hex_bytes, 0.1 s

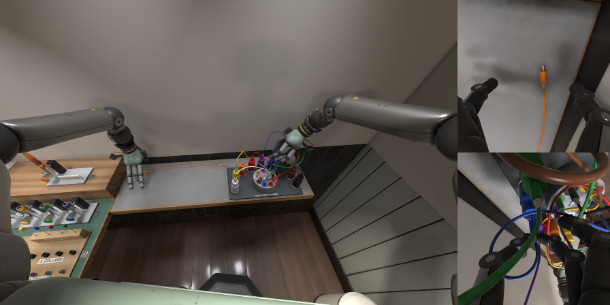R 216 524 502, -57 82 3, -18 -9 -98, 2, tips 0 -8 145, 23 41 147, 0 11 148, -23 41 147. L -421 619 470, 0 100 0, -11 0 99, 102, tips 0 61 145, 23 -102 129, 0 -58 146, -23 -102 129. Base. Camera 1513, 0 72 69, 100 0 0

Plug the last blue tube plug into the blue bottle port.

8097FA81C800800800FFF80080080080080080080080080080080080080480280380080080030F800800800800800800800800800800800800800800800
